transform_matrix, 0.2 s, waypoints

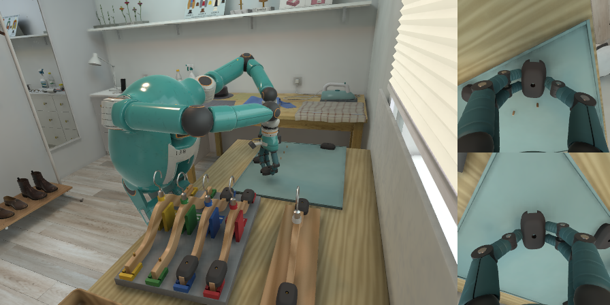R 478 94 61, -4 4 -100, -81 58 6, 32, tips 0 -25 144, 12 24 146, -12 24 146. L 340 374 48, 0 -3 -100, 30 95 -3, 32, tips 0 24 144, 12 -25 146, -12 -25 146. Base. Camera 917 -783 563, -53 75 -40, 83 56 -7
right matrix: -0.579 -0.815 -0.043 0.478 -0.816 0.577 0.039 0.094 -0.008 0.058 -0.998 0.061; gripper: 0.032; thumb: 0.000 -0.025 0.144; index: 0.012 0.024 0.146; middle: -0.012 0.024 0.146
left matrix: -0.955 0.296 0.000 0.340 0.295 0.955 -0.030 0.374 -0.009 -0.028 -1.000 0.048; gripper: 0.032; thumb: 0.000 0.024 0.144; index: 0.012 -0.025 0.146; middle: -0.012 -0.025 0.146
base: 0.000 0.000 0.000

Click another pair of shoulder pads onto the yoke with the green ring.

right matrix: -0.468 -0.883 -0.044 0.476 -0.884 0.467 0.036 0.017 -0.011 0.055 -0.998 0.114; gripper: 0.018; thumb: 0.000 0.013 0.124; index: 0.012 -0.006 0.133; middle: -0.012 -0.007 0.133
left matrix: -0.918 0.396 -0.006 0.364 0.396 0.917 -0.038 0.317 -0.009 -0.037 -0.999 0.067; gripper: 0.017; thumb: 0.000 -0.012 0.125; index: 0.012 0.005 0.134; middle: -0.012 0.005 0.134
